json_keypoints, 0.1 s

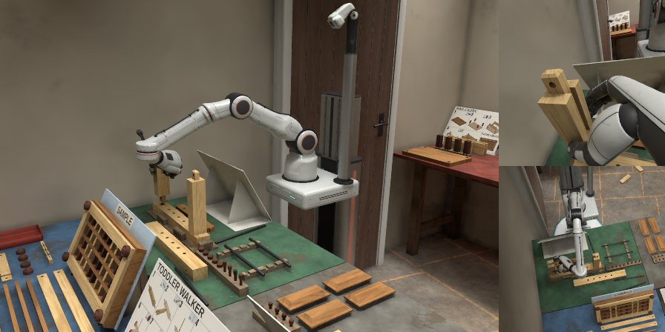R 618 -295 983, 0 -74 -67, -100 0 0, 49, tips 20 30 176, 33 101 178, 9 101 178, -15 60 80, -31 59 72. Base. Camera 1351 1583 1595, -52 -81 -29, -84 54 0
{"arm": {"points": [617.8, -206.2, 1063.2, 652.6, -295.2, 982.8, 583.3, -295.4, 982.8], "thumb": [20.2, 30.4, 176.5], "index": [33.2, 100.8, 177.9], "middle": [8.6, 101.2, 177.8], "ring": [-14.7, 60.5, 79.6], "little": [-31.3, 59.2, 72.3]}, "base": [0.0, 0.0, 0.000]}

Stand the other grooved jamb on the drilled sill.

{"arm": {"points": [618.6, -206.1, 1058.0, 646.6, -295.4, 978.1, 592.0, -295.5, 977.7], "thumb": [25.2, 72.3, 163.4], "index": [31.7, 79.3, 171.9], "middle": [8.0, 80.4, 170.6], "ring": [-14.3, 60.3, 79.3], "little": [-30.6, 58.9, 72.1]}, "base": [0.1, 0.0, 0.000]}
